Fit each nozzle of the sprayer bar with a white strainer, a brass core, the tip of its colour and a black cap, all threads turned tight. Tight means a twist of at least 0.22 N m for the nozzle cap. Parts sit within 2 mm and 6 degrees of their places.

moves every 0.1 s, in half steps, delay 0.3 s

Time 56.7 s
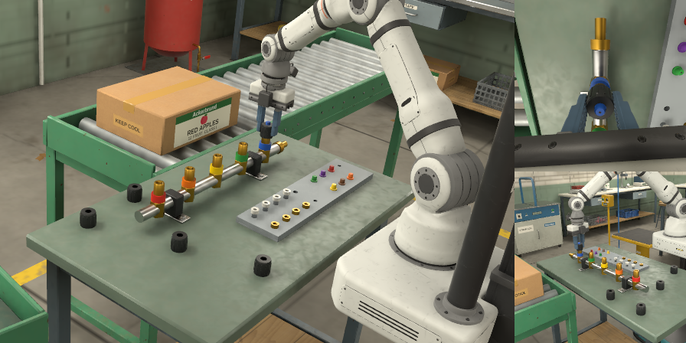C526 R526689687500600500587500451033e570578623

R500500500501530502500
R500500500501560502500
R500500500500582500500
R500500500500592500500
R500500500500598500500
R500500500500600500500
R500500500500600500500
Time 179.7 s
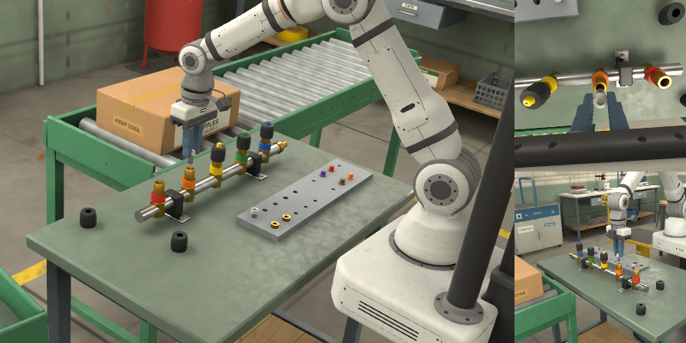C526 R481680622501600500442501418018e552570590

R502502499
R503506500
R502510499
R500512500
R500512500
R500510500
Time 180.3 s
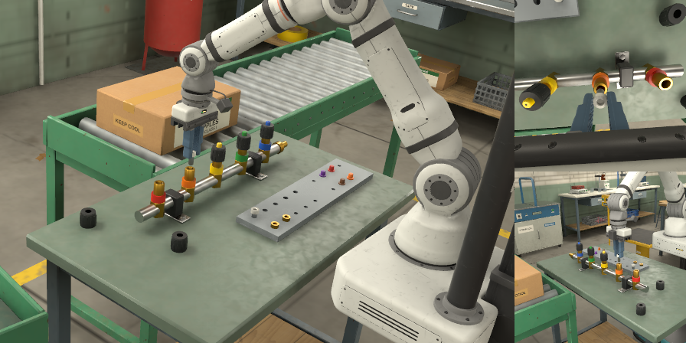C526 R482681622500600500442500418018e552570590

R500510500
R500510500
R500510500
R502510499
R502510499
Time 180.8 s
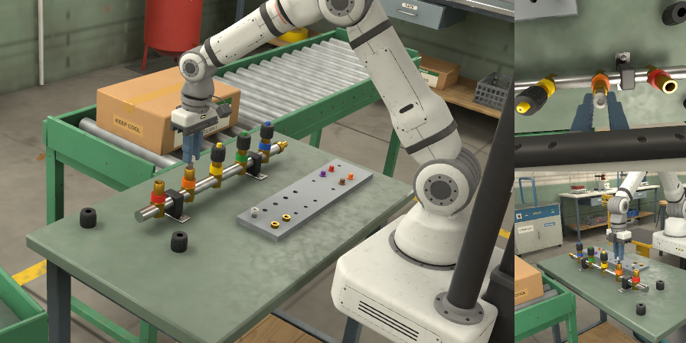C526 R481684622500600500442500418018e550571590

R502512499
R501512502
R501512502
R502512499
R502512499
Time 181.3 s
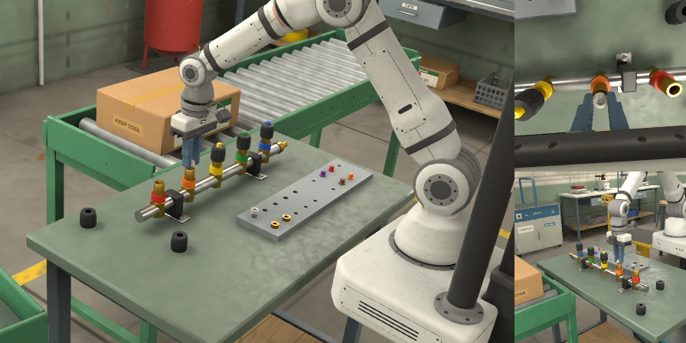C526 R481687622500600500442500418018e549572591

R502510499
R500500500
hold
hold
hold
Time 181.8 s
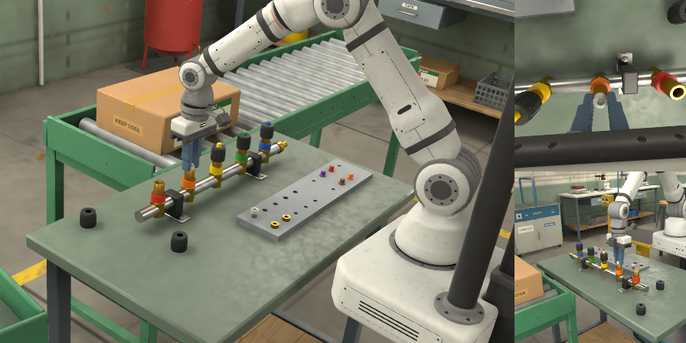C526 R481688622500600500442500418018e549573591

hold
hold
R500500500500500500511
hold
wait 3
R503490500
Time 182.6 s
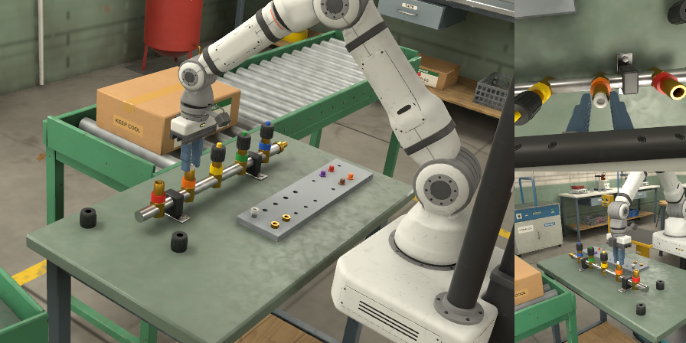C526 R481689622500600500442500418029e548573591

R502478499
R516470497
R539474496
R567486492
R589502486
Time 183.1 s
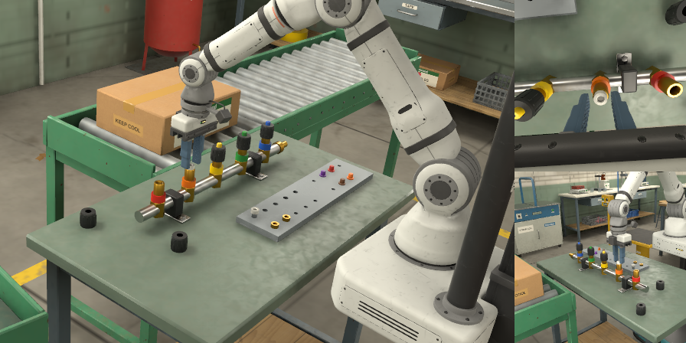C526 R483685622500600500442500418029e551571590

R599516485
R602526486
R602530486
R599534485
R597538487
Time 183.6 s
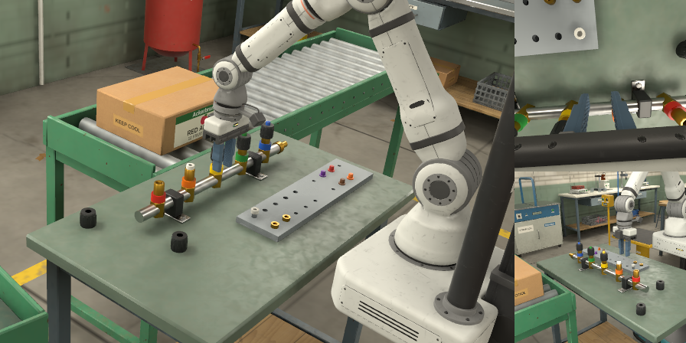C526 R505686619500600500442500418029e563562588

R594542487
R592546486
R584550487
R564546492
R539540496
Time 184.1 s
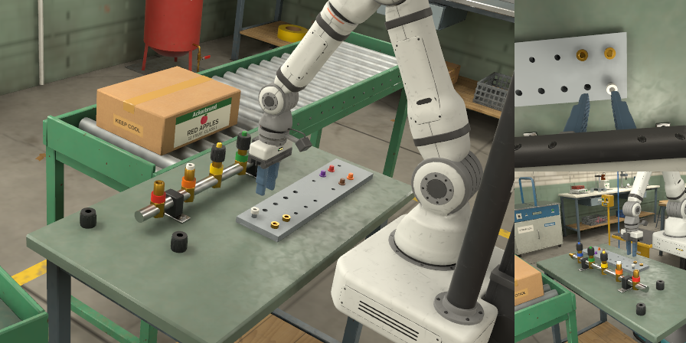C526 R531697615500600500442500418029e571558589

R517526498
R506512498
hold
R500498500
hold
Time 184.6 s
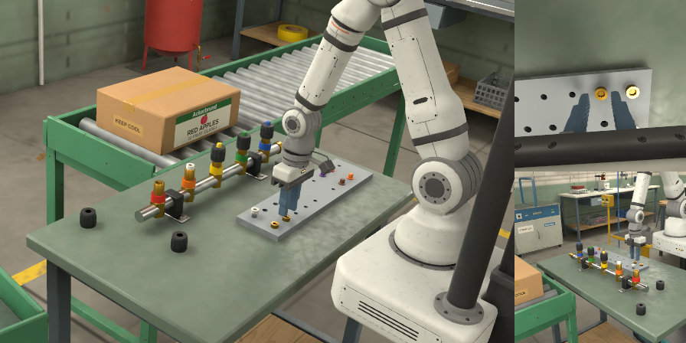C526 R541706614500600500442500418029e569560593

hold
R500508500
R499518498
R497520500
R498516501
R500510500
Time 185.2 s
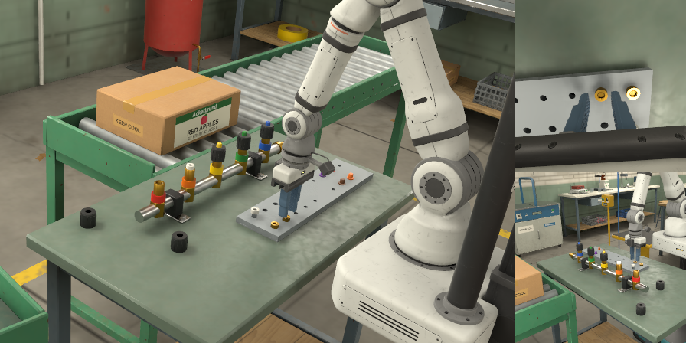C526 R541707614500600500442500418029e568562594

R502506499
hold
R500500500
R500500500500500500483
hold
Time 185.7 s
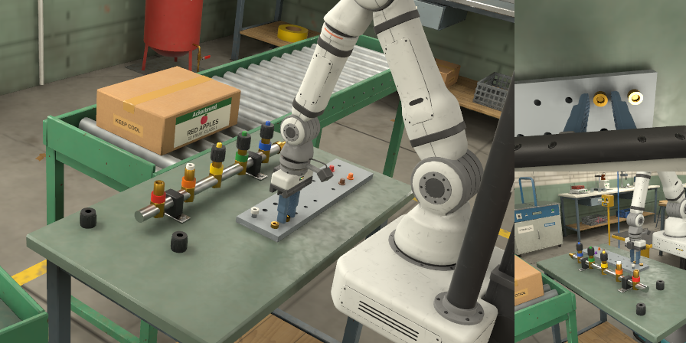C526 R541710614500600500442500418029e565563596

hold
hold
hold
hold
R500498500
R500486500
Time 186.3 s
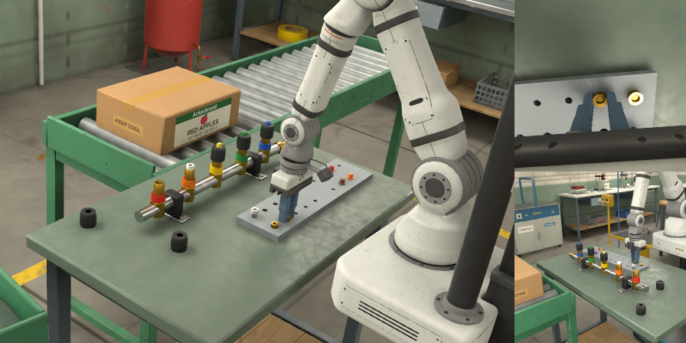C526 R541710614500600500442500418018e565563596

R497472500
R481456503
R458446507
R434442510
R417444511
R408448514
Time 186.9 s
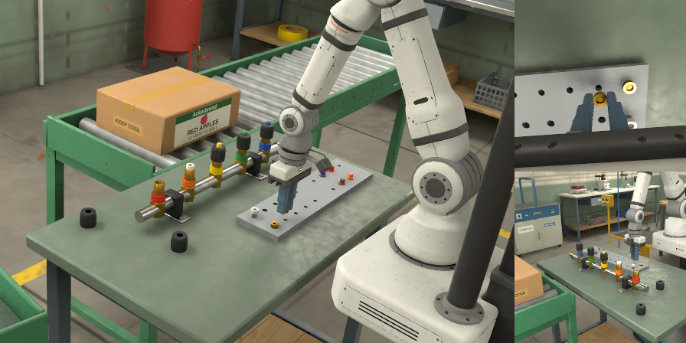C526 R537701614500600500442501418018e570559591

R406454513
R406458513
R404460515
R401464515
R401470515
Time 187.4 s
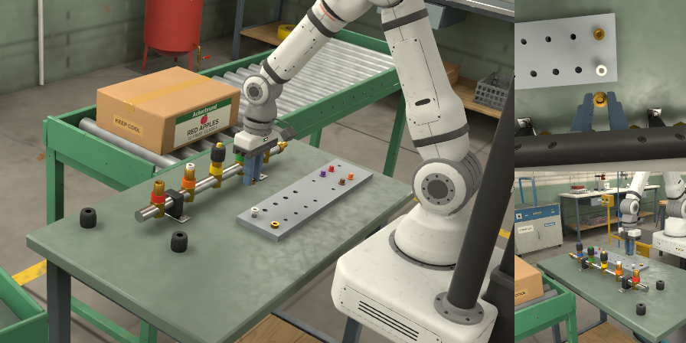C526 R513688618501600500442501418018e566560587

R403478513
R411486514
R434500510
R460512506
R483510502
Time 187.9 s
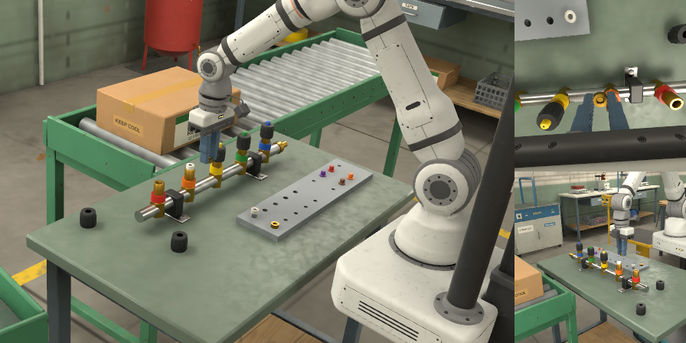C526 R487681622501600500442501418018e554568589

hold
hold
hold
hold
R500504500
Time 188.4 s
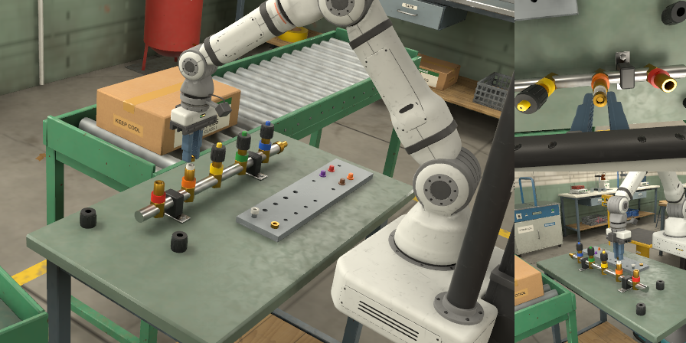C526 R481683622500600500442500418018e551571590

R500508500
R500510500
R500510500
R500512500
R500512500
R500512500
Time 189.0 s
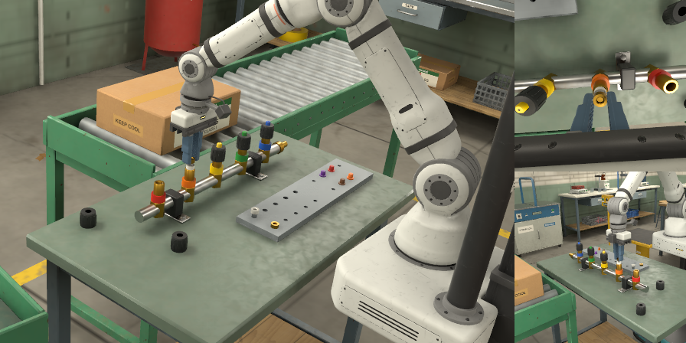C526 R481684622500600500442500418018e550572591

R500512500
R500500500
hold
hold
hold
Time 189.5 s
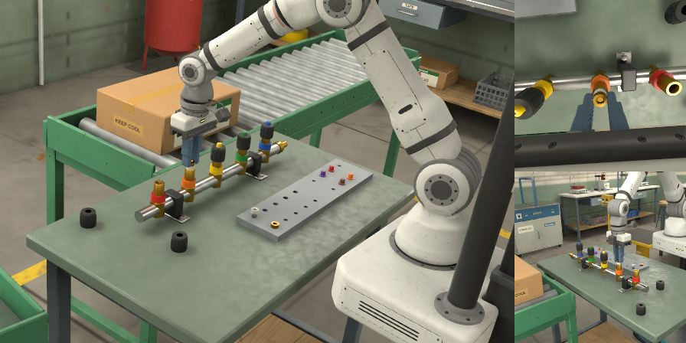C526 R481686622500600500442500418018e549572591

hold
hold
R500500500500500500510
hold
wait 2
R500496500
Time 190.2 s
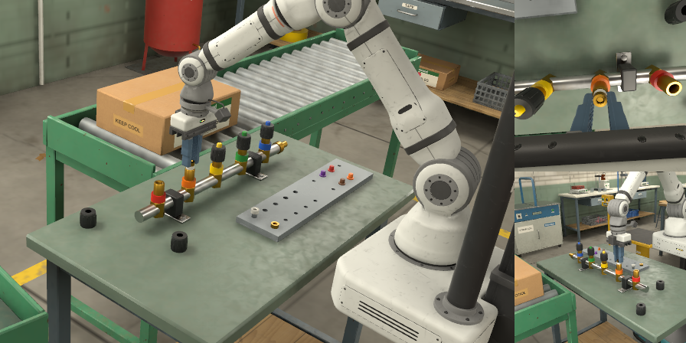C526 R481686622500600500442500418021e549572591

R500484500
R505472503
R523462511
R545460521
R568470536
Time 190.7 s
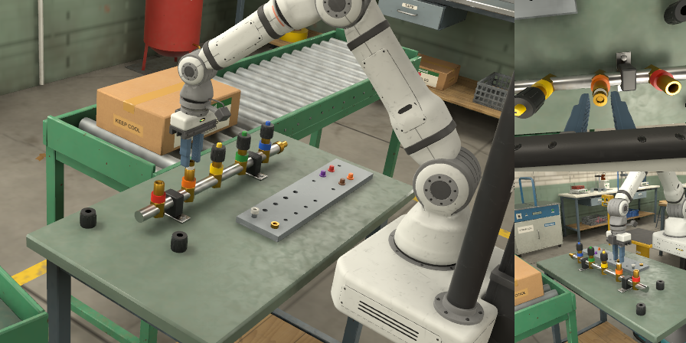C526 R481684622500600500442500418028e551571590

R585484545
R594496550
R596502549
R596508549
R594512550
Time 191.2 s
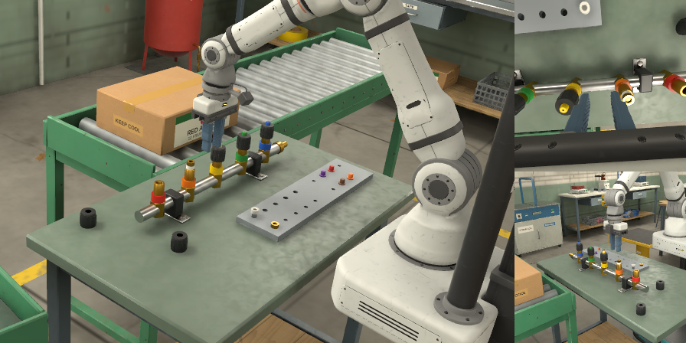C526 R497677631500600500442500418028e564563592

R594514550500500500500
R592516550
R593518549
R593520549
R593520549
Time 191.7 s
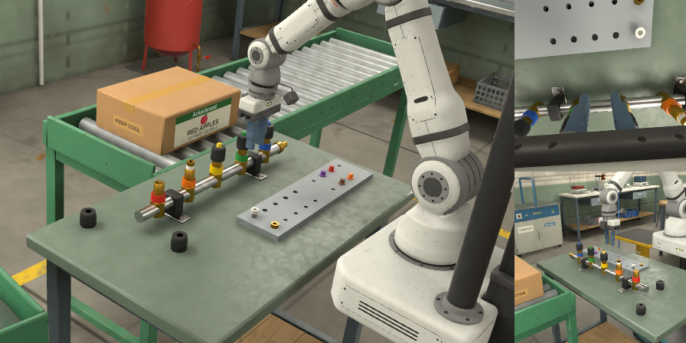C526 R523680644500600500442500418028e575559597

R593522549
R590524549
R590526549
R590528549
R592530547
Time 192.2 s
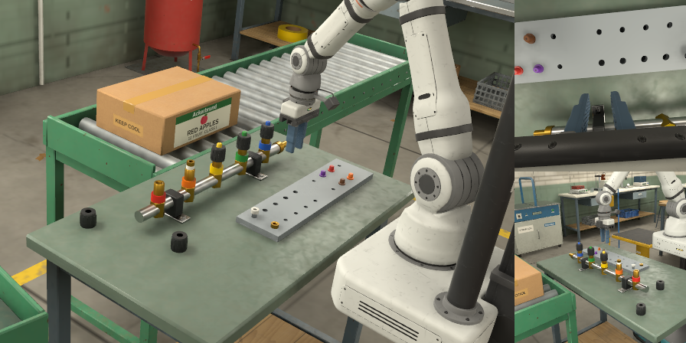C526 R548685658500600500442500418028e584559605

R590532549
R588536546
R582540545
R573542537
R551540528
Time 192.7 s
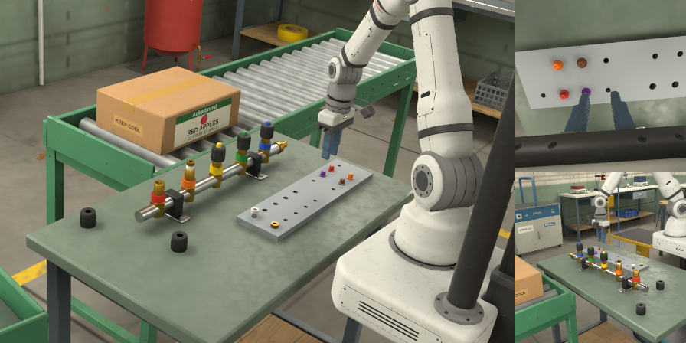C526 R572693671500600500442500418028e593564616

R527532516
R511516506
R503504500
hold
hold
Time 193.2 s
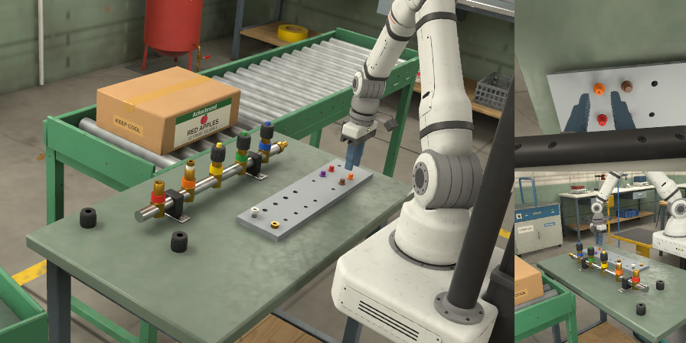C526 R586703678500600500442500418028e598569625

R499512498
R497522497
R499526498
R500522500
R500514500
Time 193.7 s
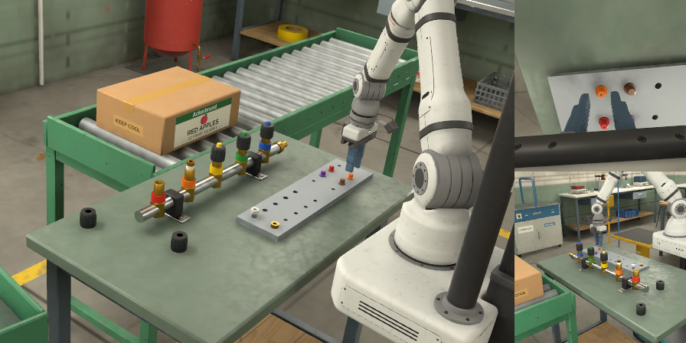C526 R586705678500600500442500418028e597570626

R500508500
hold
hold
R500500500500500500479
hold
